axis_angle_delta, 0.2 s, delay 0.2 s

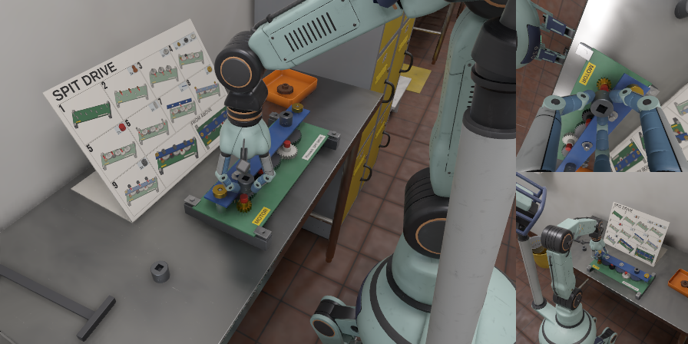R 304 67 968, -1 1 -100, 100 -1 -1, 26, tips 0 -20 146, 17 10 146, -19 12 146. Base. Camera 9 547 1499, 36 -65 -67, -87 -50 1

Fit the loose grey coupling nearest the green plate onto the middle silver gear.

position: 2.7 -9.6 1.3; rotation: -0.99 -0.13 -0.03 0.7; gripper: 1.1; thumb: 0.0 1.5 -0.7; index: -1.8 -1.0 -1.0; middle: 1.9 -1.2 -1.1
base: 0.0 0.0 0.0
